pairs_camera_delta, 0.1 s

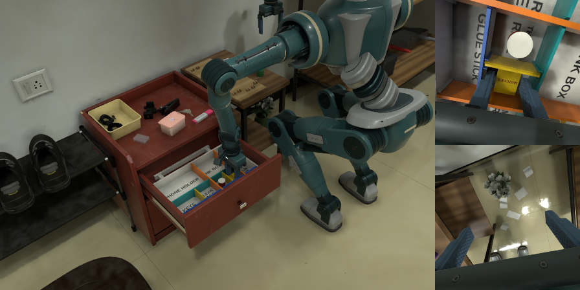R 261 -575 1910, 7 77 63, 83 -40 39, 110. L 60 118 1518, 7 77 63, -64 -45 62, 39. Base. Camera 1386, -7 -77 -64

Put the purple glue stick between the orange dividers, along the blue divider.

L: position x=+0 y=-5 z=-4 grip=+9 | base forward=+0 left=+0 turn_left=+0.0
